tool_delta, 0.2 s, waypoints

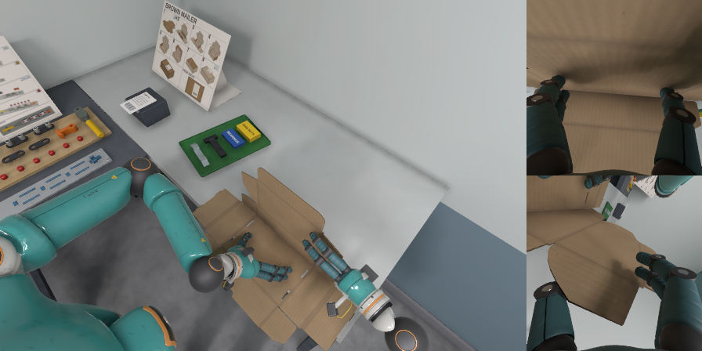R 137 601 260, -56 12 82, -51 -83 -23, 60, tips 0 -39 145, 12 38 147, -12 38 146. L 22 740 291, 54 71 46, -68 5 73, 126, tips 0 76 145, 12 -75 146, -12 -74 147. Base. Camera 759, 2 80 61, 100 -2 0

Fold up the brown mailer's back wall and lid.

R462471488501491534501t500500500i500500500m500500500 L507501508500502501492t500493502i500504502 B500500500
